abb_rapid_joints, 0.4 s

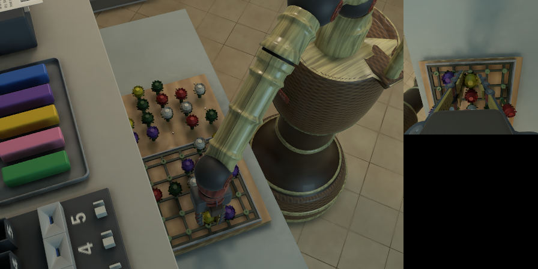R joints -24 39 22 69 0 50 -56, 677 284 100, 0 0 -100, 98 -19 0, 33. Torso joints 256. Camera 941 637 1272, -28 -43 -86, -86 51 2
MoveAbsJ [-23.7,38.5,22.5,68.6,0.0,50.2,-55.7], vmax, fine, tool0;
g_MoveTo 32.6;
Set_torso [256.0];

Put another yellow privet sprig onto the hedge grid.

MoveAbsJ [-23.5,39.0,22.8,68.7,0.0,49.5,-55.8], vmax, fine, tool0;
g_MoveTo 23.0;
